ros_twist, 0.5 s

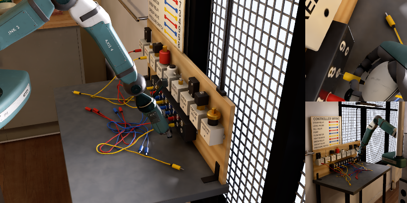R 617 221 52, 26 71 -65, 35 -70 -62, 1, tips 18 35 106, 18 57 108, 7 45 62. Base. Camera 722 -908 808, -12 86 -50, 99 14 0

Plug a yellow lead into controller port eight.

twist: {linear: {x: 0.016, y: 0.006, z: 0.002}, angular: {x: 0.03, y: 0.07, z: -0.07}}
gripper: {position: 0.000}
thumb: {thumb_x: 0.000, thumb_y: 0.005, thumb_z: -0.004}
index: {index_x: 0.000, index_y: -0.006, index_z: -0.004}
middle: {middle_x: 0.000, middle_y: 0.000, middle_z: 0.002}
cmd_vel: {linear: {x: 0.000, y: 0.000}, angular: {z: 0.000}}
